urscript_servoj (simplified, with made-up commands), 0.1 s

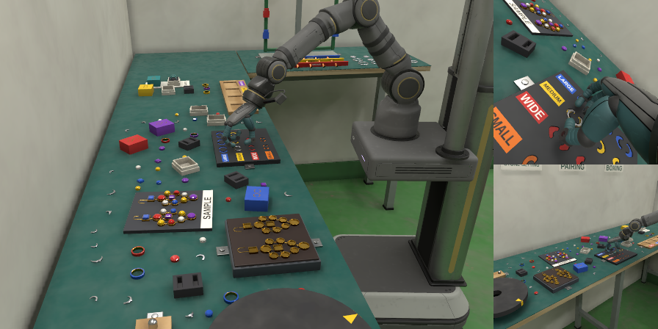R joints -4 30 25 93 -12 22 13, 541 259 19, -7 17 -98, 93 37 0, 13, tips 14 21 91, 15 57 92, 5 37 62. Torso joints 396. Base. Camera 496 1337 504, 2 -90 -45, -100 -2 0
servoj([-0.0680, 0.5297, 0.4441, 1.6172, -0.2013, 0.3881, 0.2317])
rq_move(213)
set_thumb([0.014, 0.021, 0.091])
set_index([0.015, 0.057, 0.092])
set_middle([0.005, 0.037, 0.062])
set_torso([0.396])
set_base([0.000, 0.000, 0.0000])

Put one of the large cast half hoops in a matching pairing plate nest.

servoj([-0.5915, 0.4575, 0.0243, 1.6707, -0.4460, 0.3837, 0.9663])
set_thumb([0.014, 0.021, 0.090])
set_index([0.015, 0.057, 0.091])
set_middle([0.006, 0.037, 0.062])
set_base([0.000, 0.000, -0.0001])
